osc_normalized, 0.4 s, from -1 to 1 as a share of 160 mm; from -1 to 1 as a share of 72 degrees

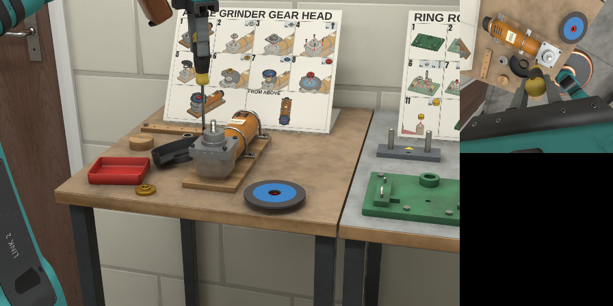R 412 -231 262, 0 0 -100, -91 -41 0, 31. Camera -780 -347 532, 92 5 -38, 4 -100 -3

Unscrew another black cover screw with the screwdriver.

[0.000, 0.000, 0.000, -0.001, 0.002, 0.037, 0.61]
